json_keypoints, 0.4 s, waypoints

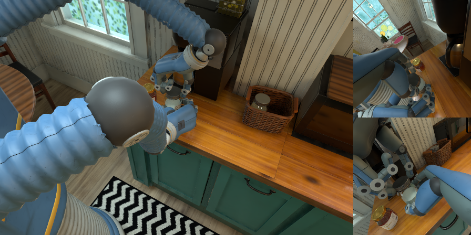R 667 252 997, 0 85 -53, 100 0 0, 67, tips 27 27 198, 42 120 200, 11 120 200, -19 69 90. L 666 260 1094, 0 0 -100, 74 -67 0, 59, tips 26 -28 198, 42 -113 200, 11 -113 200, -18 -65 106. Camera 449 -438 1768, 21 62 -76, 96 -29 3
{"right": {"points": [667.4, 149.9, 1060.6, 623.9, 251.8, 997.4, 710.4, 251.8, 997.0], "thumb": [26.9, 27.4, 197.9], "index": [41.6, 119.7, 199.9], "middle": [11.1, 119.9, 199.7], "ring": [-18.6, 69.2, 89.9]}, "left": {"points": [665.6, 260.2, 1214.4, 695.1, 233.8, 1094.4, 636.3, 287.1, 1094.4], "thumb": [26.0, -27.7, 198.1], "index": [42.2, -112.6, 199.7], "middle": [11.0, -113.4, 199.6], "ring": [-18.4, -64.6, 106.4]}}

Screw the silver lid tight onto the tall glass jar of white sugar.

{"right": {"points": [665.8, 150.3, 1061.9, 629.8, 252.1, 998.1, 702.7, 251.9, 998.3], "thumb": [31.2, 58.1, 191.9], "index": [40.6, 102.8, 196.9], "middle": [10.9, 104.6, 195.2], "ring": [-18.5, 68.3, 90.7]}, "left": {"points": [666.6, 262.6, 1212.8, 672.7, 232.5, 1092.9, 660.8, 292.2, 1092.7], "thumb": [27.2, -46.2, 195.1], "index": [41.2, -105.1, 198.2], "middle": [10.8, -106.0, 197.0], "ring": [-18.4, -64.6, 101.9]}}
